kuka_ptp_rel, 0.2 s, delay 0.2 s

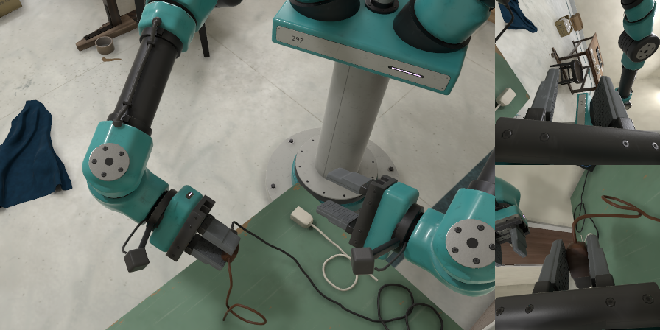R joints -3 71 39 55 73 -46, 828 -24 926, 5 95 -31, 52 -28 -81, 24. L joints 1 56 61 57 90 123, 711 96 1001, -22 -96 -17, -53 -2 84, 43. Camera 1079 133 1546, -53 -25 -81, -43 90 0

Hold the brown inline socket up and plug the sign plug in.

R: PTP_REL {A1 -1.27, A2 1.12, A3 -2.11, A4 -6.56, A5 1.12, A6 -1.87}
R: GRIP(0.0)
